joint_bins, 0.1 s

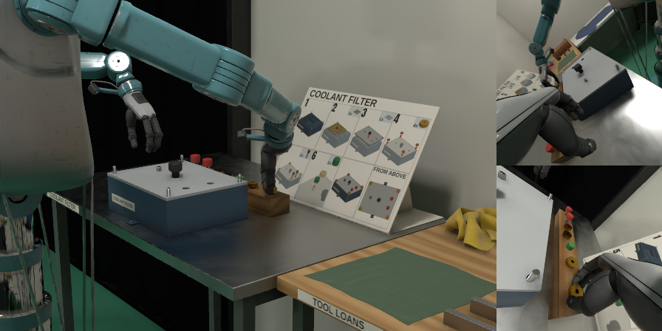R joints 66 22 -87 52 97 -36 -37, 579 -122 63, 0 0 -100, 58 81 0, 22, tips 16 30 124, 24 65 125, 7 68 125. L joints 42 50 -50 92 90 -65 -57, 439 228 123, 0 0 -100, -16 99 0, 50, tips 15 -14 124, 22 -79 125, 4 -79 125. Torso joints 418. Base. Camera -445 -1349 511, 60 76 -24, 79 -62 0

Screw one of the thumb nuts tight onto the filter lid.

128 128 128 128 128 128 128 18 128 128 128 128 128 128 128 128 128 128 128 128 128 128 128 128 133 128 128 128 128 128 128 128 128 128 128 128 128 128
